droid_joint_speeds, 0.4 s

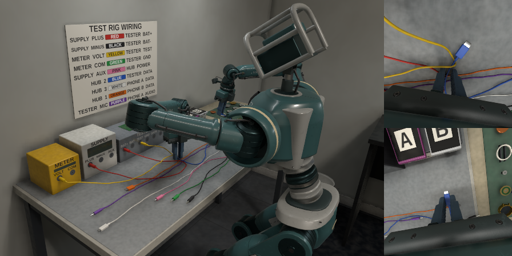R joints 122 64 -117 117 -84 79 -129, 431 -281 92, 18 1 -98, 0 -100 -1, 11. L joints 102 34 -106 114 -84 78 -123, 392 105 16, -2 0 -100, -34 -94 0, 14. Torso joints 264. Base. Camera -304 1012 611, 53 -76 -38, -81 -59 4

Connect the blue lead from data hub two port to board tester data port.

[0.00, 0.00, 0.00, 0.00, 0.00, 0.00, 0.00, 1.00, 0.00, 0.00, 0.00, 0.00, 0.00, 0.00, 0.00, 1.00, 0.000, 0.000, 0.000, 0.000]
